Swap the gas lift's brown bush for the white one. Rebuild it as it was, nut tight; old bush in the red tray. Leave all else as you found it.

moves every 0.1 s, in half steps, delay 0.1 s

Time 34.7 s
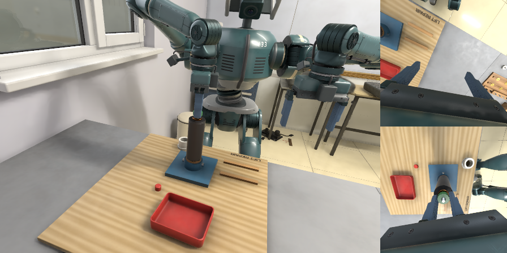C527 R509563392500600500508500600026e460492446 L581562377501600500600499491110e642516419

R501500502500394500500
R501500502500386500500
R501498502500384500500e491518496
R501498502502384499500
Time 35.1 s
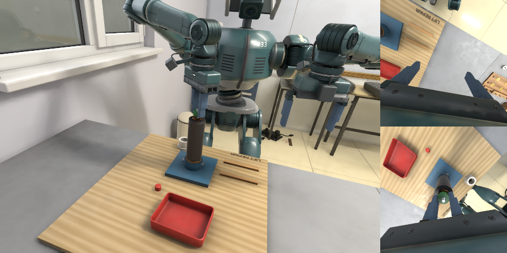C527 R509563392500600499441500581025e457497445 L581562377501600500600499491110e642516419

R501498502502386499500
R501498502502386499500
R501498502500386500500e494514496
R501498502500386500500
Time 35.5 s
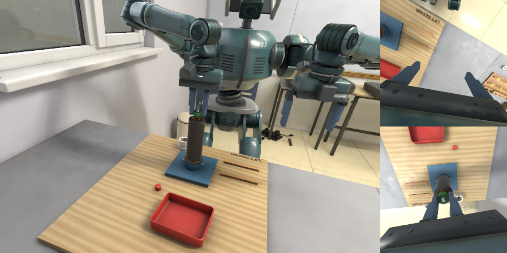C527 R509563392500600500401500510025e456501444 L581562377501600500600499491110e642516419

R501498502502386499500
R501498502502386499500
R501498502500384500500e496514497
R503496501502386499500
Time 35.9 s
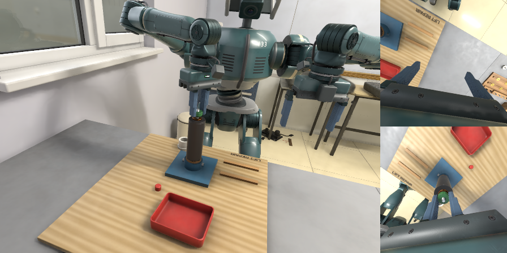C527 R509563392499600500426499433025e454505443 L581562377501600500600499491110e643516419

R503496501502386499500
R503496501502386499500
R503496501502384499500e498510496
R501496502502386499500
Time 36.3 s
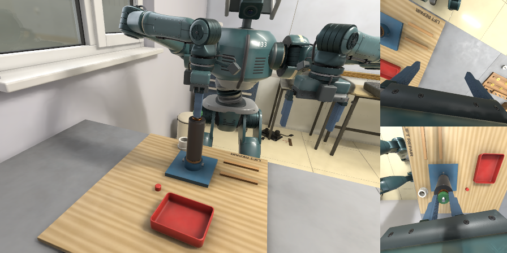C527 R509563392499600500499500400025e454508443 L581562377501600500600499491110e642516419

R501496502502386499500
R501496502502384499500
R501496502502386499500e501508497
R501496502502386499500
